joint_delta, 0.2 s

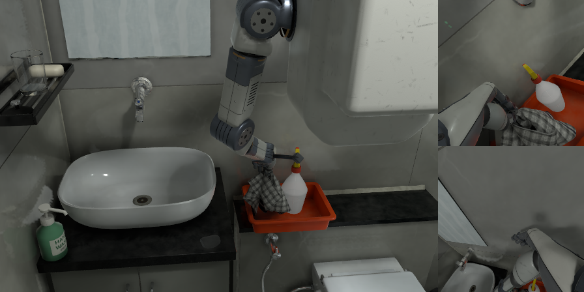R joints 75 42 -35 115 -102 83 -97, 443 -40 1417, -2 75 -66, 100 -2 -6, 96, tips 15 -12 123, 21 106 124, 4 106 125, -13 107 122, -28 104 102. L joints 7 12 -44 58 113 17 -87, 430 64 819, 31 -6 -95, -91 26 -32, 0, tips 15 -38 125, 22 -50 126, 5 -50 126, -12 -47 122, -28 -49 109. Torso joints 796. Camera -772 342 1544, 88 -8 -46, -10 -100 0

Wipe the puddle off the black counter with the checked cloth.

L400557508646545569455500t504466484i497519491m500510495r500500500l500500500
